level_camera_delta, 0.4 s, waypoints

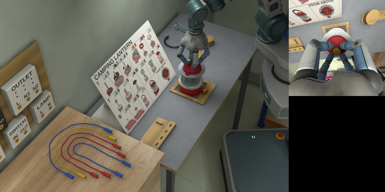R 173 1206 1334, -1 100 0, 100 1 6, 34, tips 0 -26 157, 27 0 158, 0 26 158, -26 0 157. Base. Camera 1370, -2 73 68, 100 3 0

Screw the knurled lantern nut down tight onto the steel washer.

R500501499500500500499t500501500i499500500m500500500r500500500 B500500500
